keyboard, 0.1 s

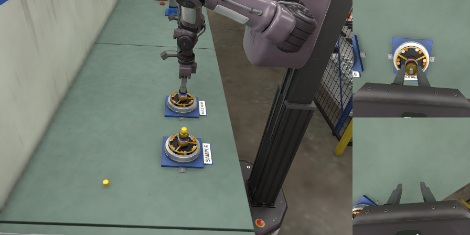R 63 639 1343, -1 100 0, 60 0 80, 47. L 62 655 1026, -1 100 0, 3 0 100, 28. Base. Camera 762, 3 62 78, 100 -5 0

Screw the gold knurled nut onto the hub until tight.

L> w1 e11 x6
